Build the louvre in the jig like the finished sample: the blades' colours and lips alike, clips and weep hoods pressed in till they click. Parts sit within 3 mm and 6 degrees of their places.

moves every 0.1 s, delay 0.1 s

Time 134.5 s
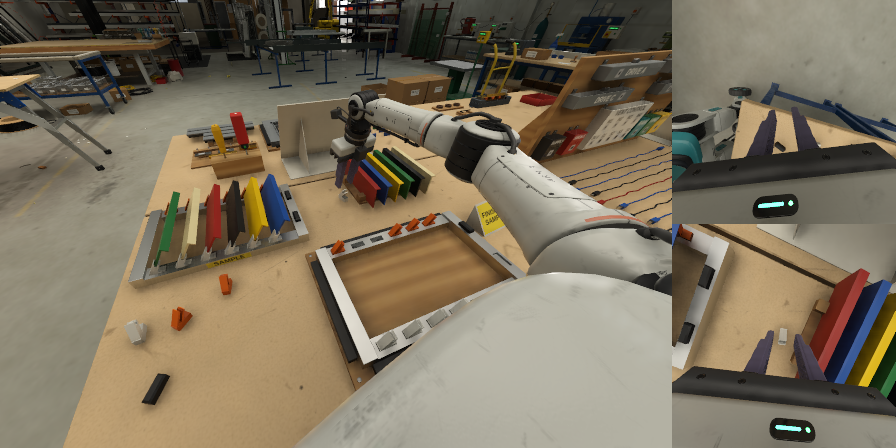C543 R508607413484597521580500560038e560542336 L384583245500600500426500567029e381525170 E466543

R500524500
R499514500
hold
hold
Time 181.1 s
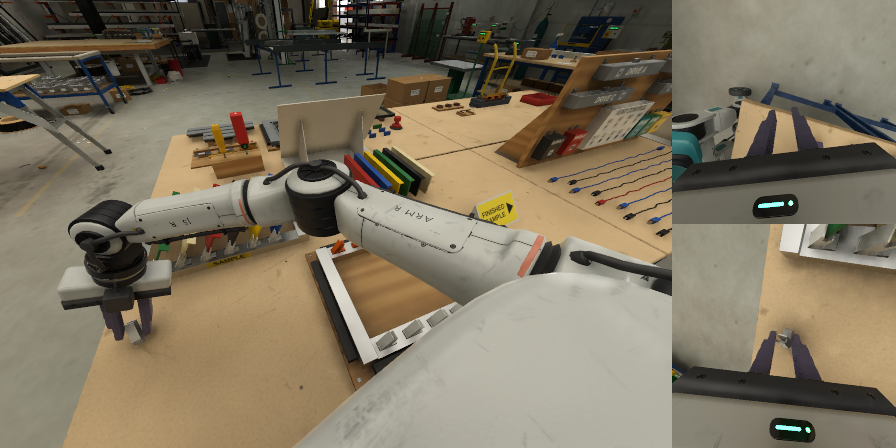C543 R400617295466593483583538541018e497545311 L384582245500600500426500567029e381525170 E466543

hold
hold
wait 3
R501485501
R504468502500501500500
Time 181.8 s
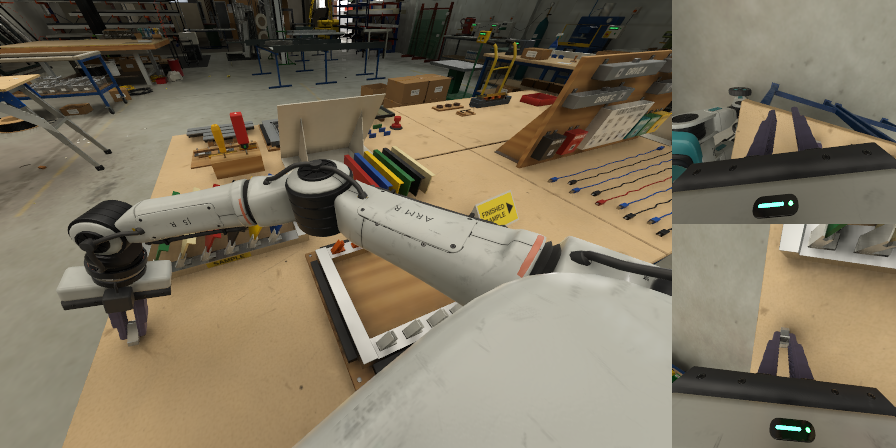C543 R400616294466593483583538541015e497545311 L384582245500600500426500567029e381525170 E466543

R515457507499503499500
R529457514498505497500
R543470521498508496500
R553486525497511495500
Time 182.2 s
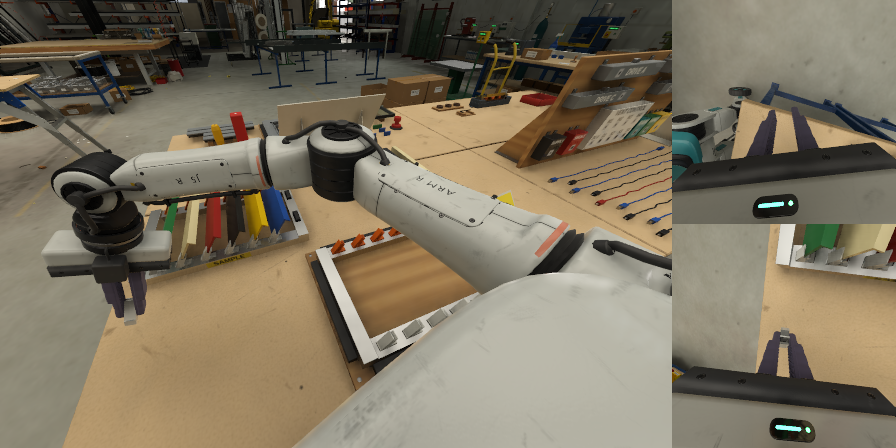C543 R409599299467593485586536535015e503535318 L384582245500600500426500567029e381525170 E466543

R558496528496514494500
R559500528496515493500
R559501528496515493500
R560501528496515493500
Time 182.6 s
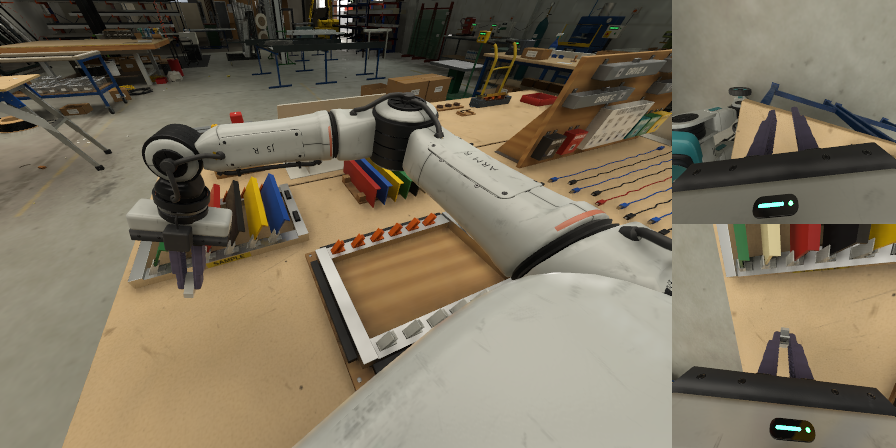C543 R433597311471595487594531515015e524531330 L384582245500600500426500567029e381525170 E466543

R560501528497516493500
R559501528497516493500
R559501527498516494500e551496504
R560501526498516494500e551495500
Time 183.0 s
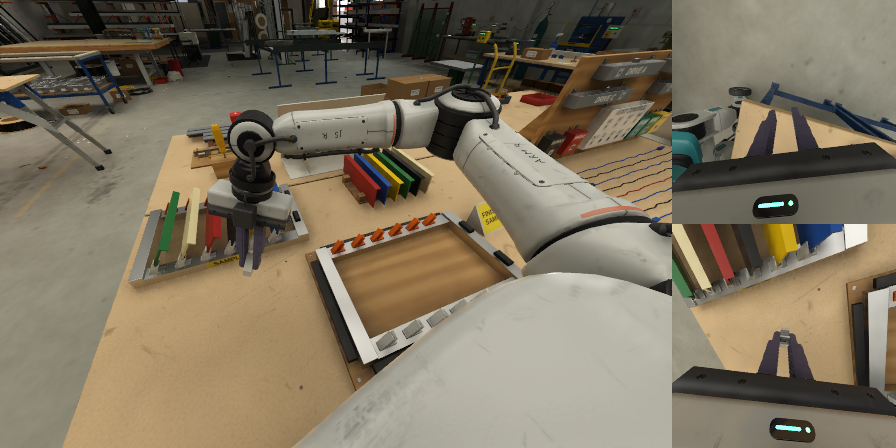C543 R459597323476596489597523490015e547530336 L384582245500600500426500567029e381525170 E466543

R562501523498516494500e551497496
R563501518498516494500e553499492
R564501512498516494500
R564501507498516494500
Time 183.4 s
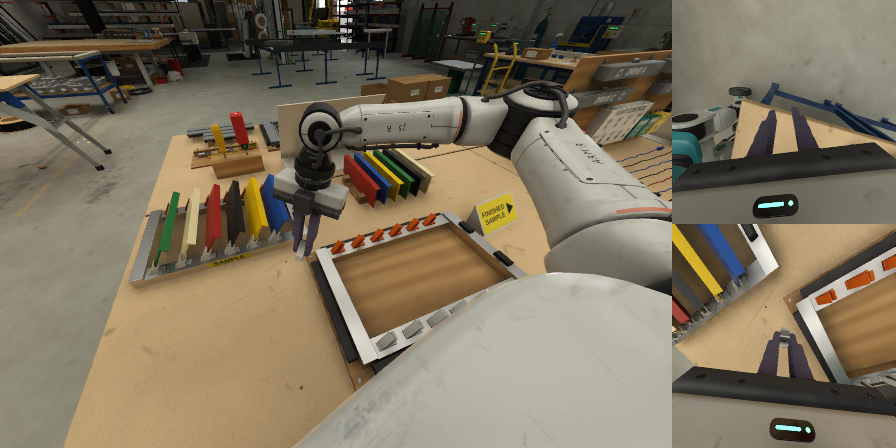C543 R486597332481598492593515467015e571529334 L384583245500600500426500567029e381525170 E466543

R565501504498516494500
R566501503499516494500
R566501503499517494500
R565500502499517494500
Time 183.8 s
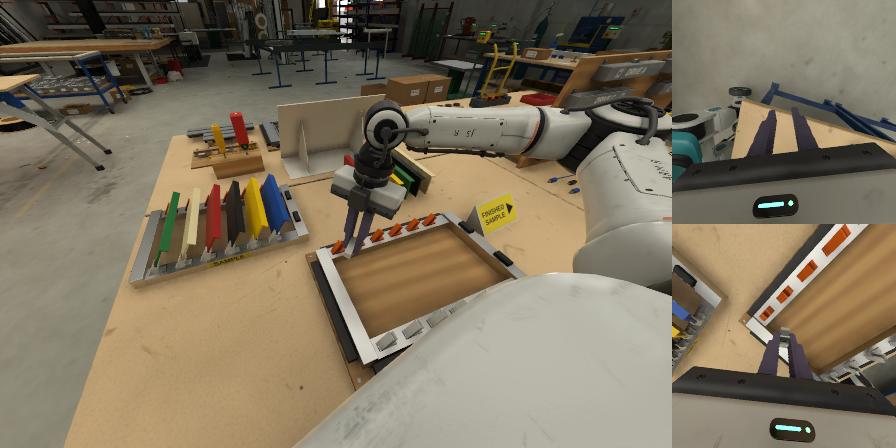C543 R514597334486599494583508445015e594531325 L384583245500600500426500567029e381525170 E466543

R565500499500516495500
R565501497500516495500
R565501492500517495500
R564500487500517495500
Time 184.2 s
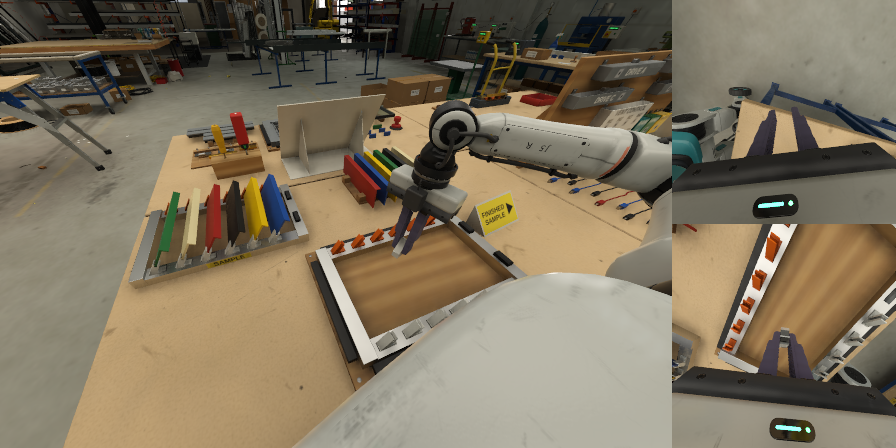C543 R542597334491600497567504426015e614537308 L384583245500600500426500567029e381525170 E466543

R563500482500516495500e528520445
R562501479500516495500
R560502477500514496500e520511436
R559503475500512496500e515495433
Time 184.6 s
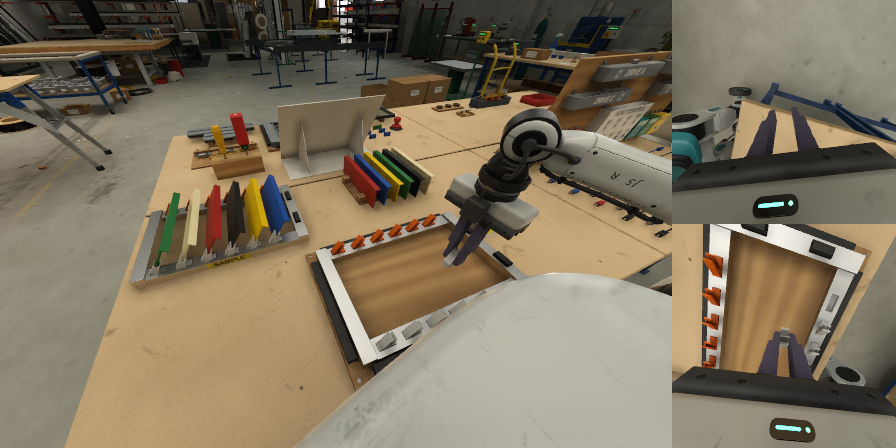C543 R569598326496600500547501412015e627545283 L384583245500600500426500567029e381525170 E466543

R556507476500508497500e508493435
R550514480500505498500e501498444
R532520487e498503464
R512522495
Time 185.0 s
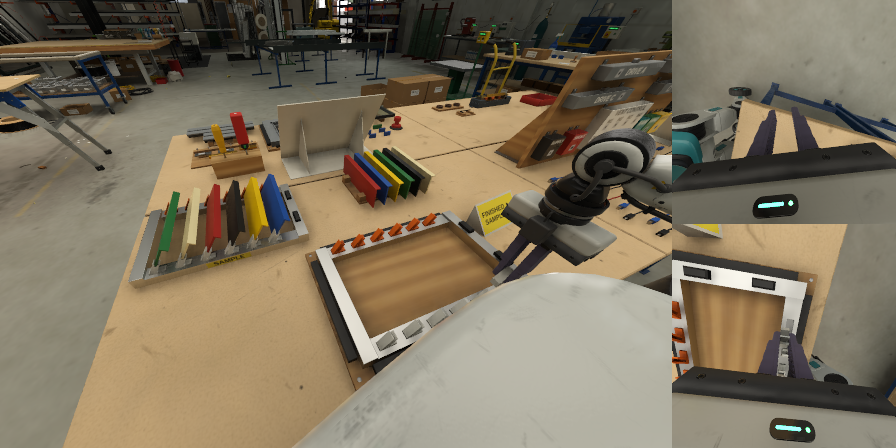C543 R591602316499600500537500407015e632544256 L384583245500600500426500567029e381525170 E466543

R503514499
R501504500500500499500
R500500500
hold
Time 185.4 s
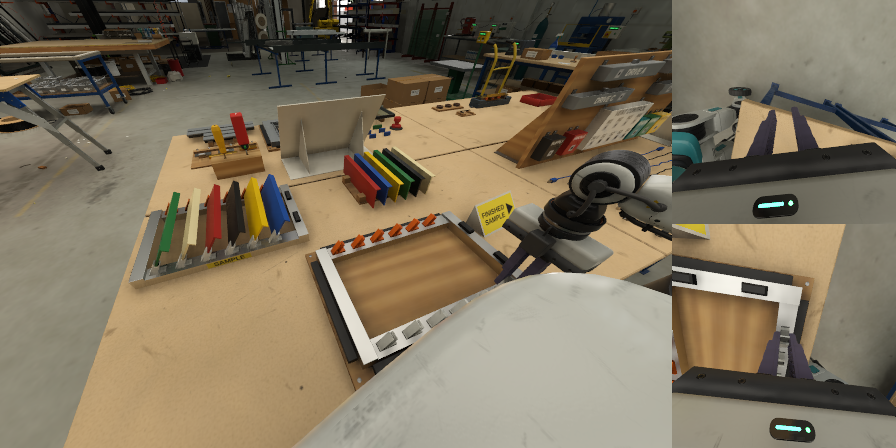C543 R593607316500600500537500407015e631545251 L384583245500600500426500567029e381525170 E466543

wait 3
R500502500499500501500
R501505500498501502500
R500506500
R499506499500500501500
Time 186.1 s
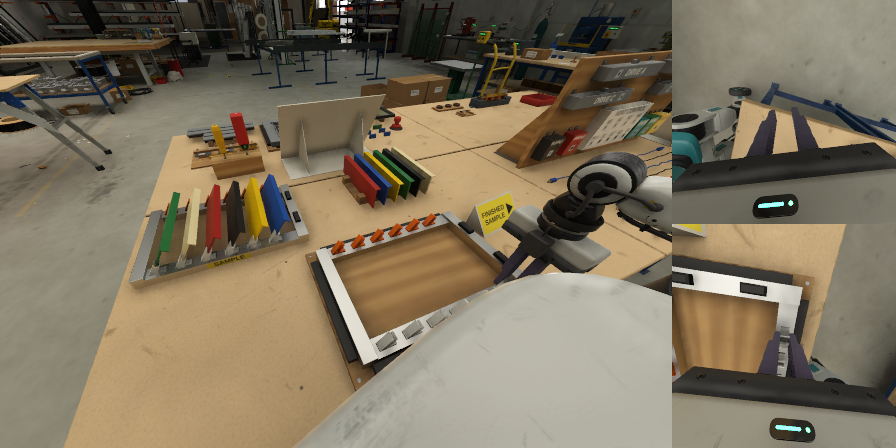C543 R593609316498600498536499407015e631545252 L384583245500600500426500567029e381525170 E466543

R499506499
R500507500
R500509500
R500509500
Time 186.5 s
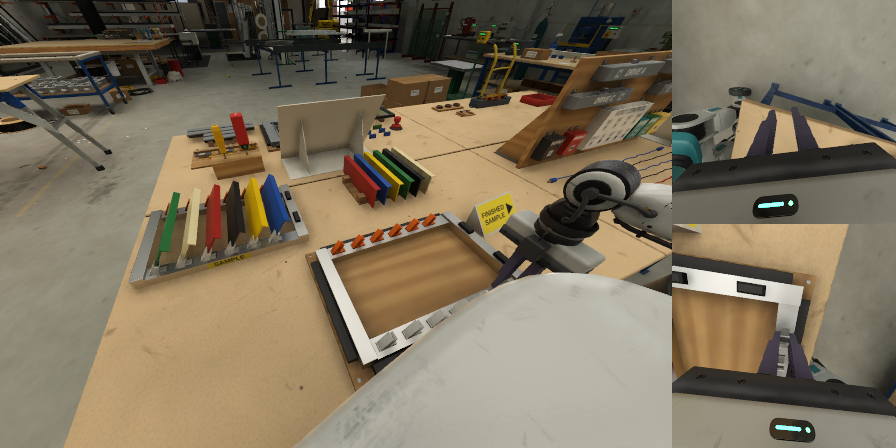C543 R593612316498600498537499407015e631545251 L384583245500600500426500567029e381525170 E466543

R500509500
R500512500
R500512500
R500511500
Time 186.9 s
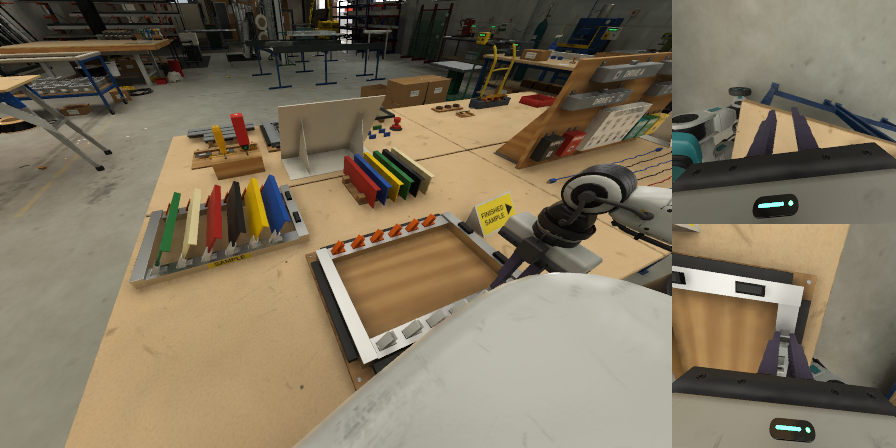C543 R593613316497600499537500407015e632545252 L384583245500600500426500567029e381525171 E466543

R500506500e499505501
R500501500
R500498500
R500496500
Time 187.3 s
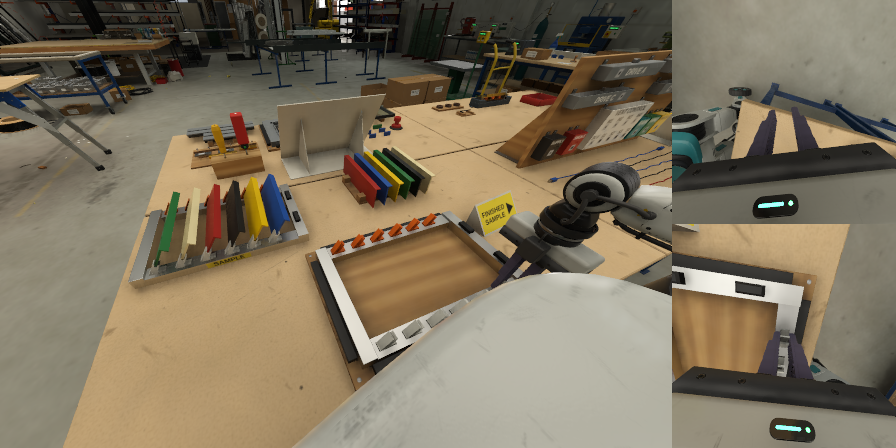C543 R593612315497600498537500407015e631545251 L384583245500600500426500567029e381525170 E466543

hold
hold
hold
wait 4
R500500500
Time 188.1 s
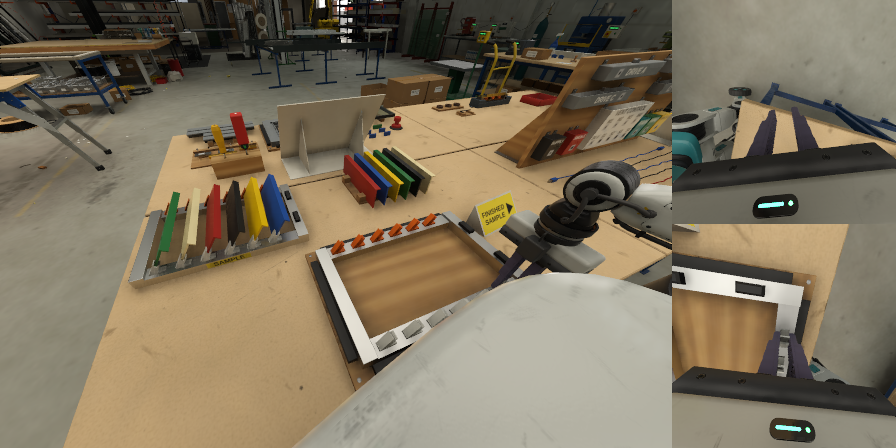C543 R593611315497600498537499407015e631545251 L384583245500600500426500567029e381525170 E466543

R500502500500500500514
R500502500
hold
hold
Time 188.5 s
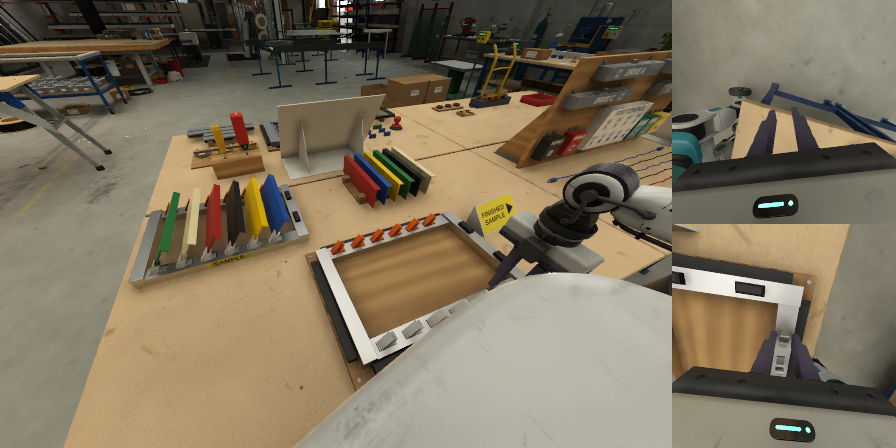C543 R593612316497600498537499407029e631545251 L384583245500600500426500567029e381525170 E466543

hold
hold
R499488500
R499474501
R497464504501498500500
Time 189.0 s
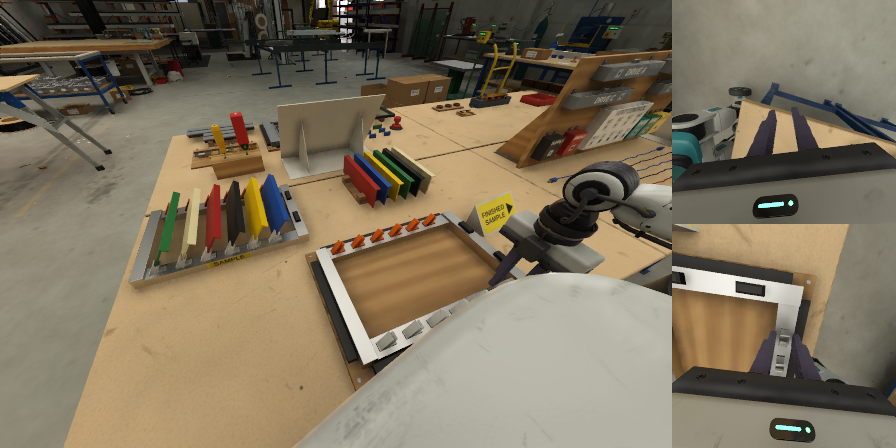C543 R593610316497600498537499407029e631545252 L384583245500600500426500567029e381525170 E466543

R494460510501496500503e502488516
R484465527503490501500
R473474543505484502500
R468485553507479502500
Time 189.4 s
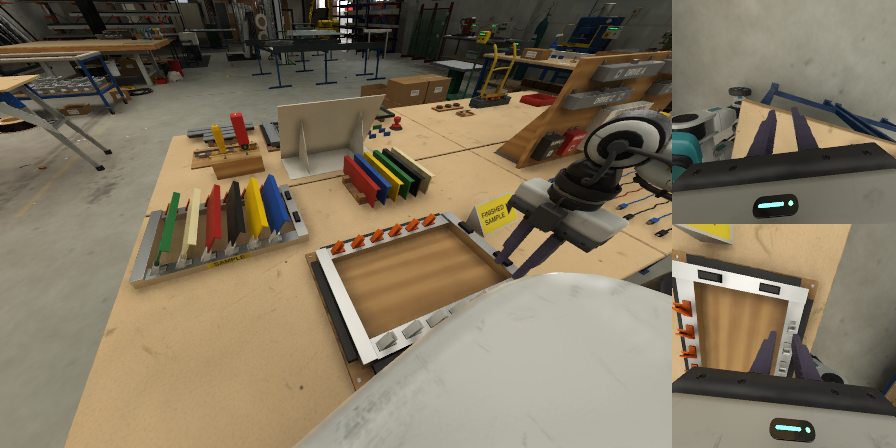C543 R589594322497600501544502410029e632541260 L384583245500600500426500567029e381525171 E466543

R466495556509477502500e491498552
R465499556510476501500e488498549
R465500557511476501500e484497546
R466500557511476500500e483497543
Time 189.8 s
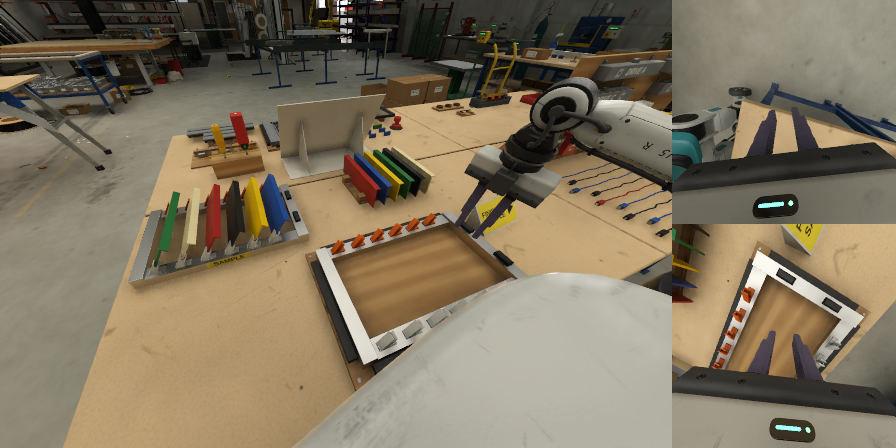C543 R575590345493599510571513430032e628538283 L384583245500600500426500567029e381525170 E466543

R466500557511476499500
R466500557512476498500
R466500558512477498500
R466499558512477498500
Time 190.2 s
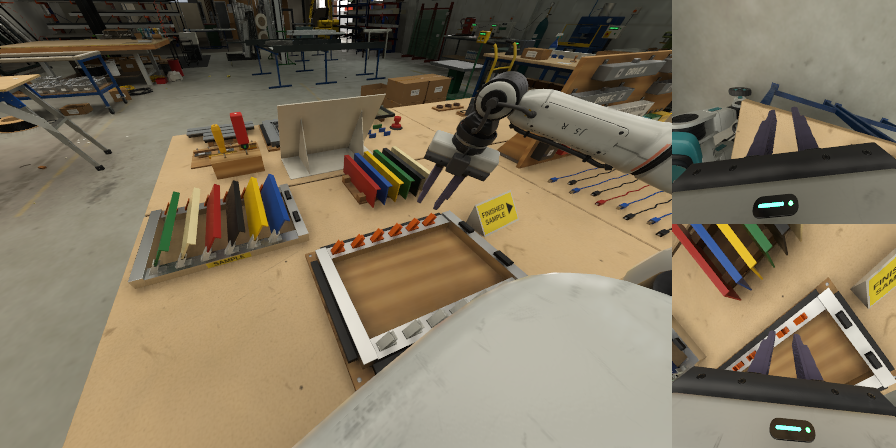C543 R559590370488597522591520463032e619537302 L384583245500600500426500567029e381525170 E466543

R466499558513477497500
R467499557514478495500e468498531
R467499557514478495500e467497529
R466498558513478495500e464498528 Le501498500
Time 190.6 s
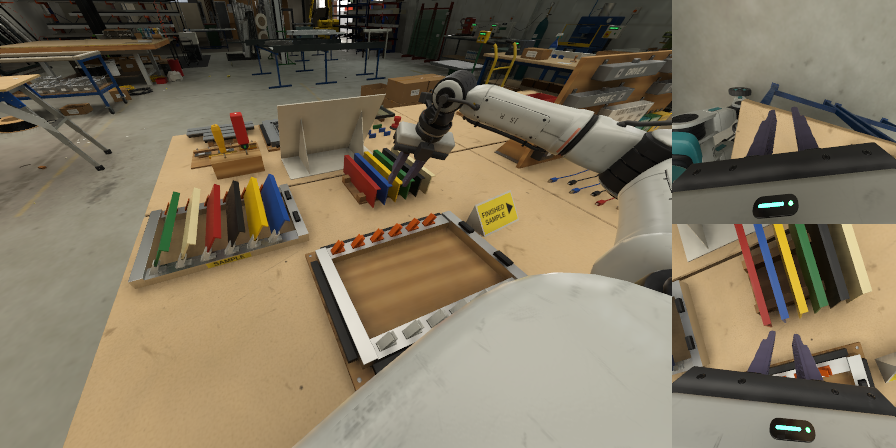C543 R544590394483593533598518499032e606537317 L384583245500600500426500567029e381525170 E466543

R467500557513479494500
R468500556512483494500
R470503552509489496500
R479510537506494498500
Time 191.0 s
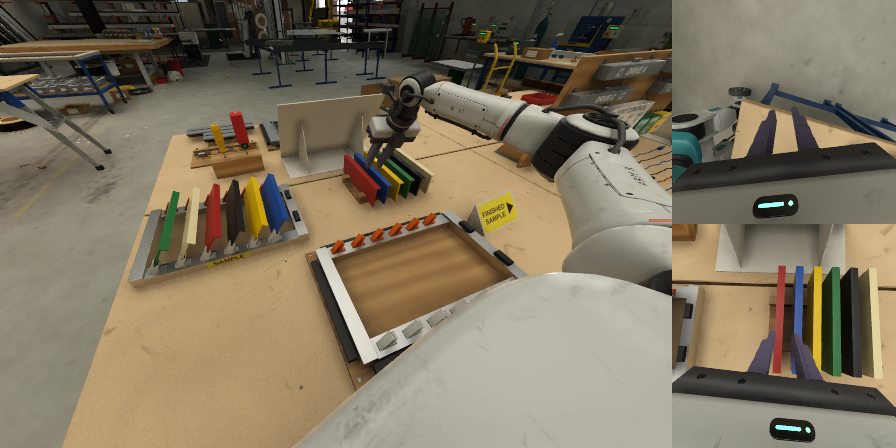C543 R529589418479588542595508531032e587536329 L384582245500600500426500567029e381524170 E466543

R488514522
R497510510502500499500
R500503504
hold
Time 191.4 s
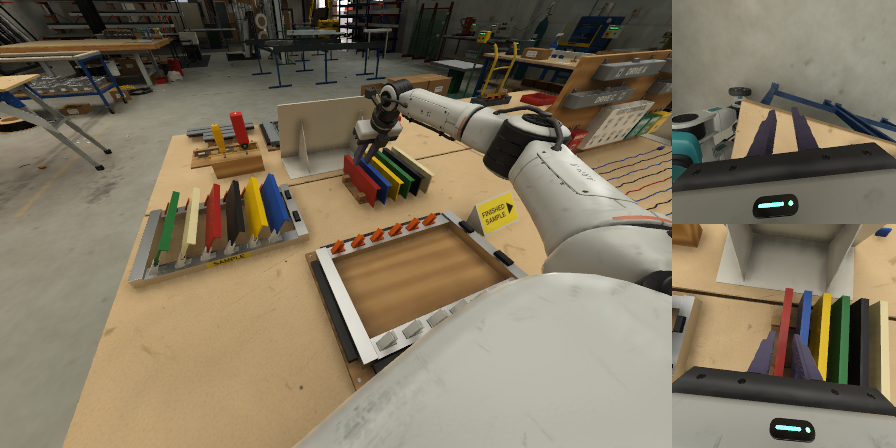C543 R522594429478587545593504537032e574538334 L384582245500600500426500567029e381524170 E466543

hold
hold
hold
hold
R499513498
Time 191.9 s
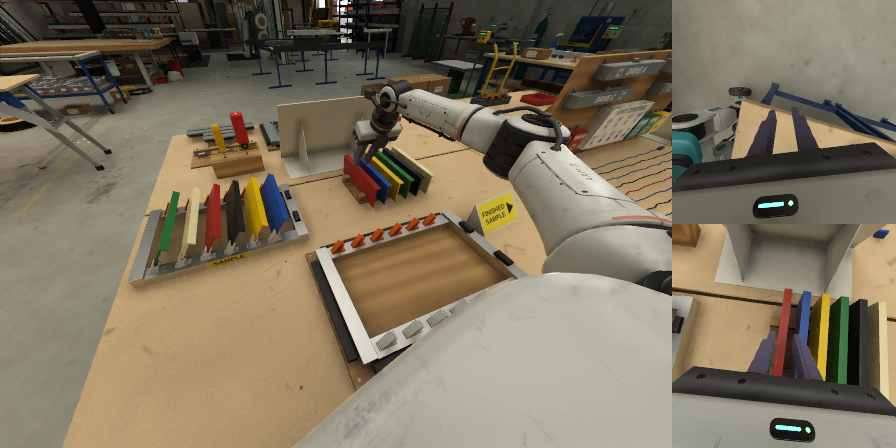C543 R522594430479587545593504537032e574538334 L384582245500600500426500567029e381524170 E466543

R499525497
R499527498
R499522500
R499513500
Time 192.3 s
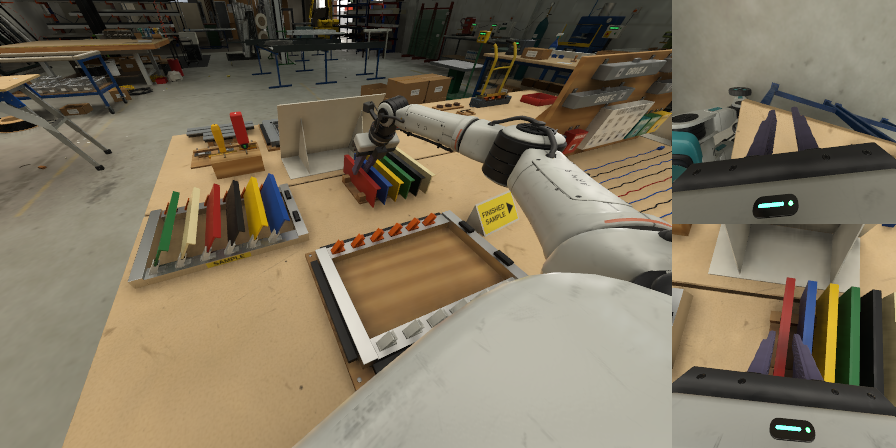C543 R522603429479587545593504537032e575541334 L384582245500600500426500567029e381524170 E466543

hold
hold
R501499500500500501468
hold
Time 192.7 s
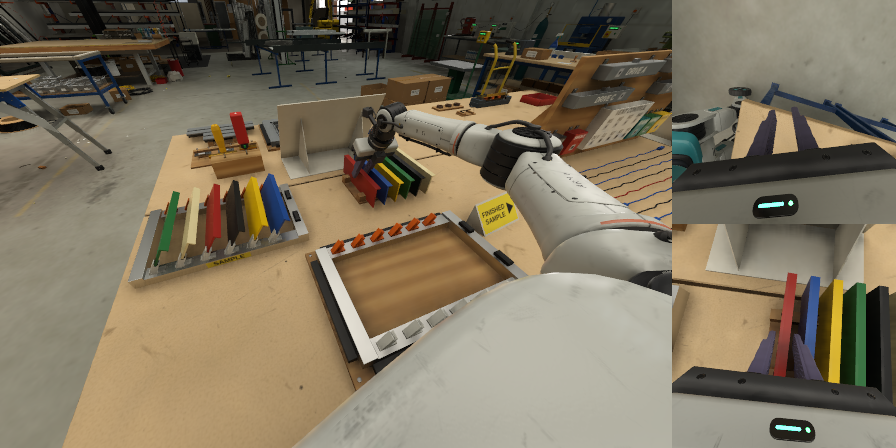C543 R522605429479586545593504537032e575543334 L384582245500600500426500567029e381524170 E466543

hold
hold
hold
hold
hold
